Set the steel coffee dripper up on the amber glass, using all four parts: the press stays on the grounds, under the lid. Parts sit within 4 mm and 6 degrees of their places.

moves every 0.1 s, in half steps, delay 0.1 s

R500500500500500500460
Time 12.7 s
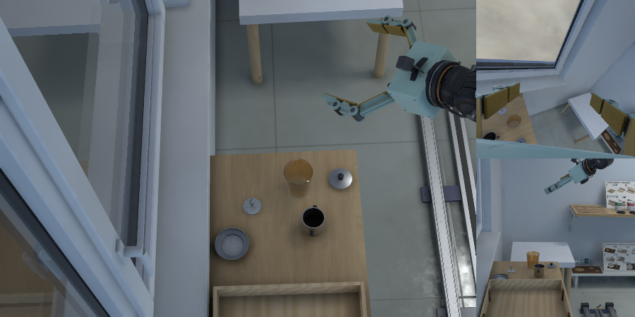C563 R536854484434549557553477581176e621709387

R493510493500498500460
R483526481499496499460
R468548467496494499460
R457566456494492497460
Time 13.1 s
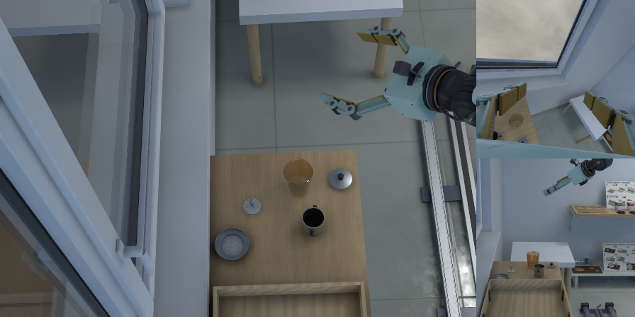C563 R532859480433550555551478583136e617711389

R448576447493490496472
R445578445491488495500
R448578442490486496500
R448580442490484496500
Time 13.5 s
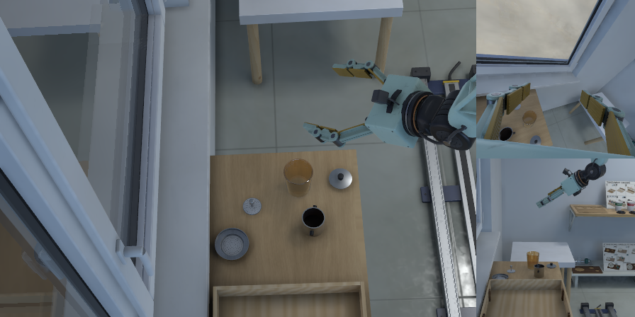C563 R520877467431556546543481588116e605717396

R448582442489482495500
R445580442489482495500
R446578443489484495500
R445578442489484495500
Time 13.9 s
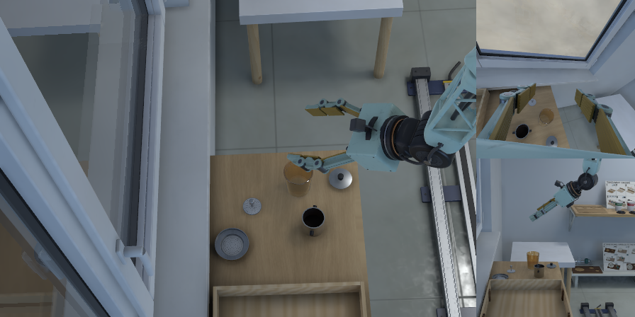C563 R509894455429561535533485593108e591727402

R448578442489482495500
R449580443487482496500
R446580443487482496500
R446578443489484495500
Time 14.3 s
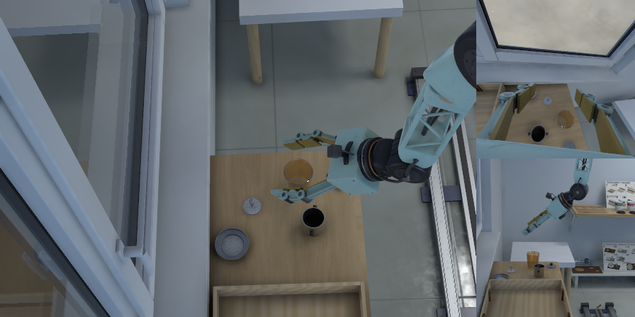C563 R497910443428566522522492597108e577737407

R446580443490484496500
R448580445490486496500
R448582447490486496500
R448580450490486496500
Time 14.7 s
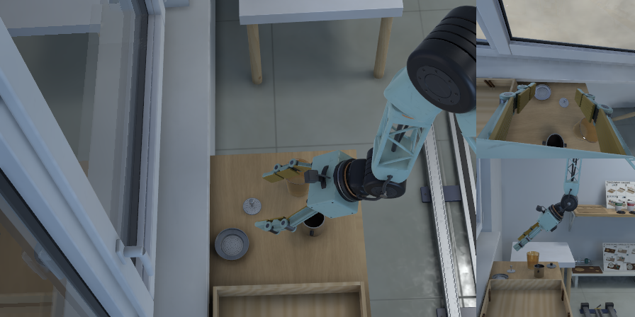C563 R488925432429569512514497599108e562750410

R454576459494490497500
R461564468496494499500
R474544478497496500500
R486526492
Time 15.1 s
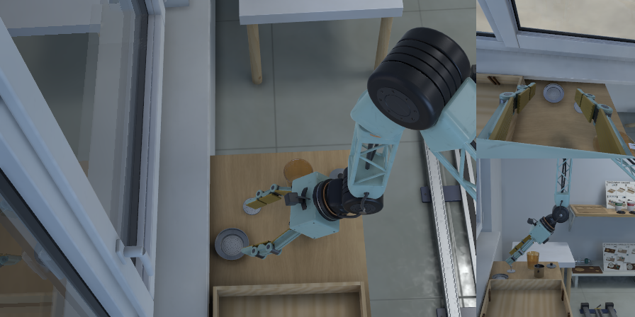C563 R480939425430571506508500600108e551762411

R494514497
hold
hold
hold
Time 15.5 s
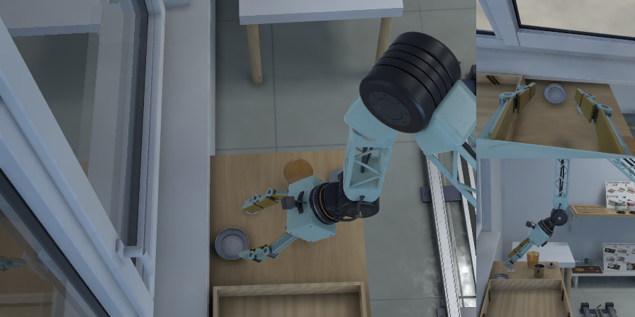C563 R479941425429571506508500600108e550764412

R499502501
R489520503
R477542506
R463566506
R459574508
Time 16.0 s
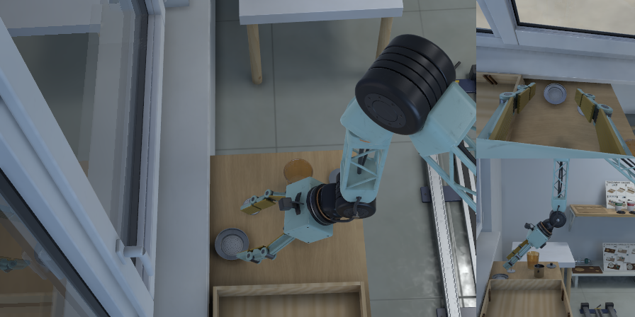C563 R476947426430571505508500600108e545771413

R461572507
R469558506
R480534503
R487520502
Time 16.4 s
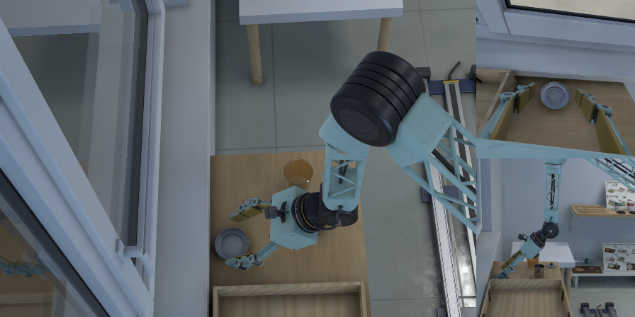C563 R468961427429571505507500600108e538783415

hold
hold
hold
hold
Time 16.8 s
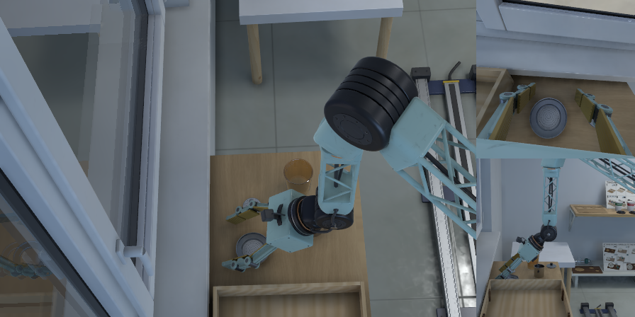C563 R467962427429571506508500600108e537785415

hold
R520486497
R541472492
R565452487500500497500
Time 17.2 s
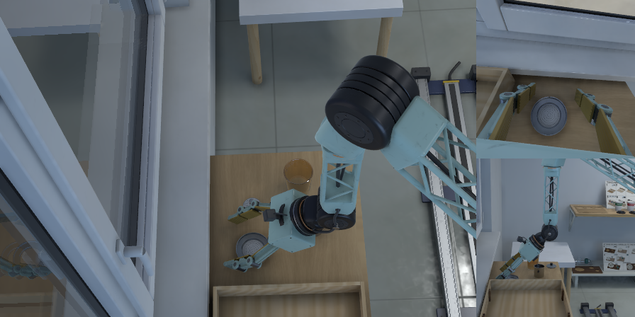C563 R473958426429571506508500600108e539781415

R576448484
R575448486
R563460489499500499500
R541480492
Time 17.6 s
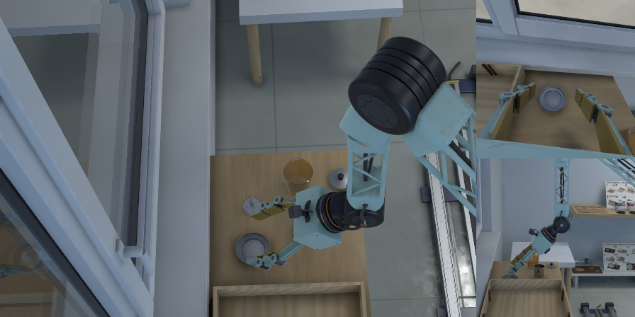C563 R486949423430571507509499600108e548770416

R524490495
R510498498
hold
hold
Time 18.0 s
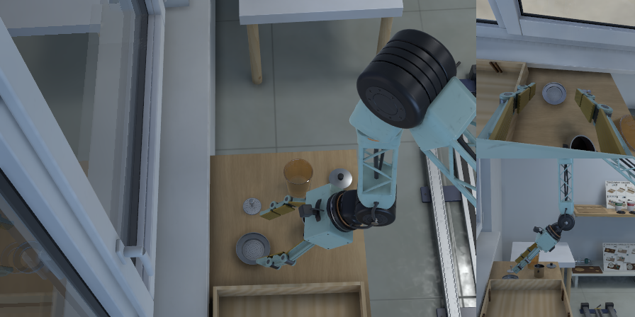C563 R489947423431572506508500600108e550768416

hold
R492516500
R482532502
R470552502
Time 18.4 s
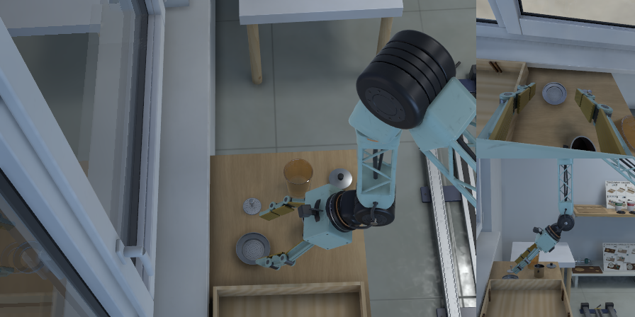C563 R486952423431572506508500600108e547772417

R469556504500500500500
R473552502
R479538502
R486522500
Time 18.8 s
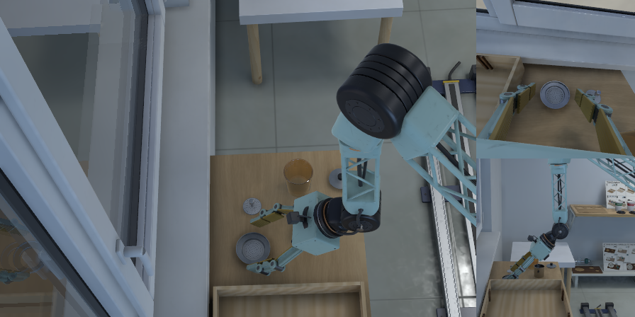C563 R481961424431572505508500600108e541782418

R492514500
R497506500
hold
hold
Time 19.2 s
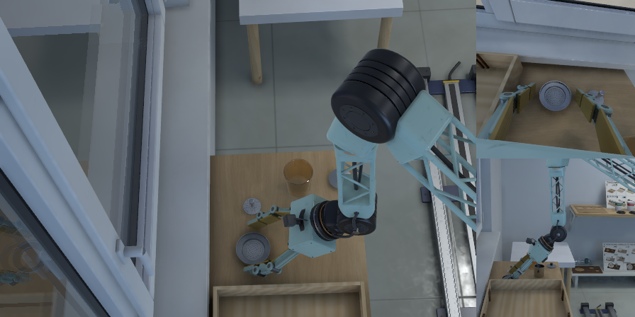C563 R480963424431572506508500600108e540784418

hold
R500500500500500500466
hold
hold
hold
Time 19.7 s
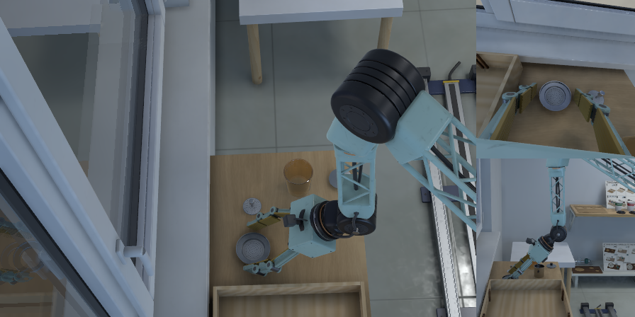C563 R480963423431572506508500600088e540784418

hold
hold
R502488504
R504466510500502500500
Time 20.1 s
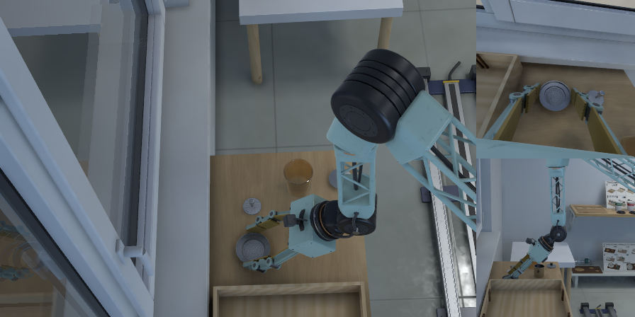C563 R480961424431572506508500600084e540783418

R511446529500506500500
R518434553499510499500
R526432574499510499500
R532432586500512500500
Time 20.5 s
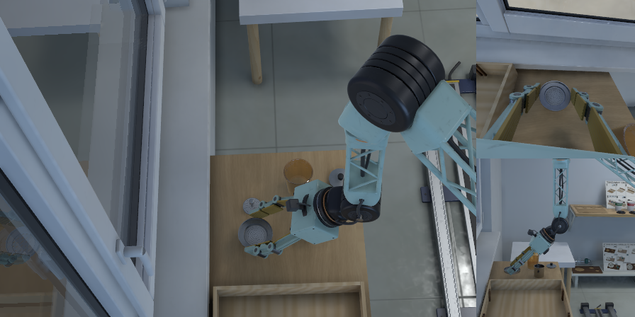C563 R485947436431572510515500599084e550771419

R532438591500512500500
R535444591501514499500
R536450584501512499500
R531458571503510500500
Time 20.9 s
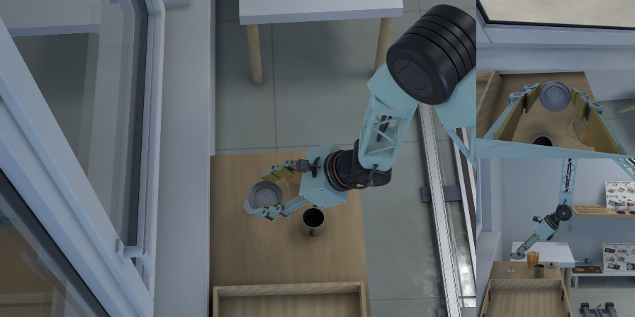C563 R492936454433572515523501597084e564760424

R524470550503508500500
R515484528
R507492510
R503498503
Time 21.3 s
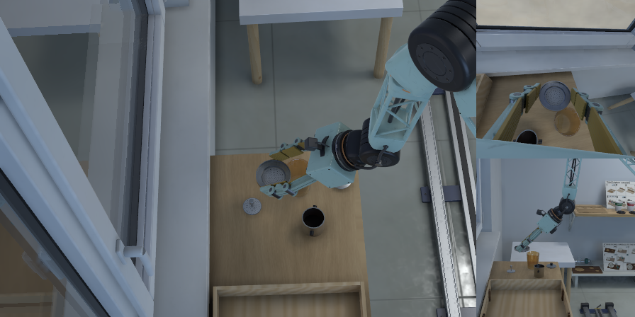C563 R495933460433572518525500597084e569757425

R501498501
hold
hold
hold
R516502507
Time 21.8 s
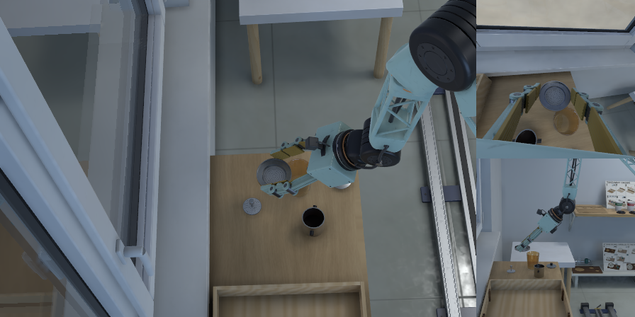C563 R495932460433572518525500597084e569756425

R531502513
R549506522499500501500
R556512526
R554522524
